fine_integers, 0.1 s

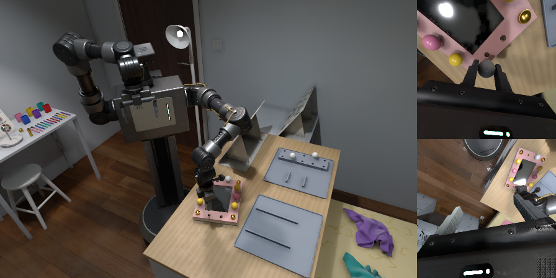R 383 -51 552, 0 0 -100, 0 100 0, 110. L 539 159 106, -1 0 -100, 100 4 -1, 33. Base. Camera 1365 -7 1100, -79 18 -59, 27 96 -6
38303,-5140,55237,0,-31415,-4,11000,53858,15914,10611,-21699,-22620,44,3327,0,0,0

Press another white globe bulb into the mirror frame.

38350,-5084,55231,1,-31412,2,11000,53815,16025,8163,-21726,-22640,0,2326,-1,4,-3
